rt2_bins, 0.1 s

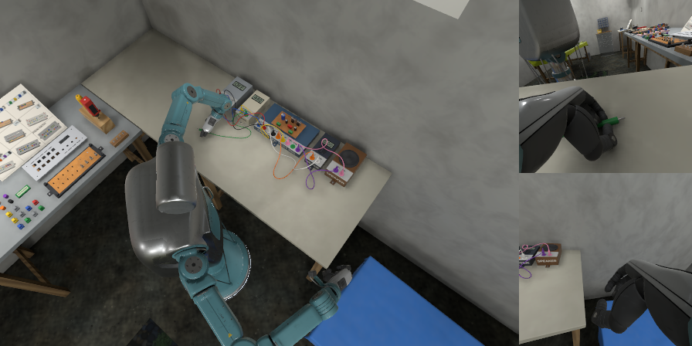R 519 -350 262, -1 50 -87, 100 1 0, 9, tips 18 30 107, 18 64 108, 6 44 74. L 164 573 -3, -43 26 -87, 52 85 -1, 1, tips 18 -34 106, 19 -57 107, 7 -43 69. Base. Camera 237 -497 1527, 9 43 -90, 96 -28 -3

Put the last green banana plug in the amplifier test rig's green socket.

0 128 128 128 128 128 128 230 128 128 128 128 128 128 128 128 128 128 128 131 128 128 128 255 128 128 128 128 128 128 128 128 128 128 128 128
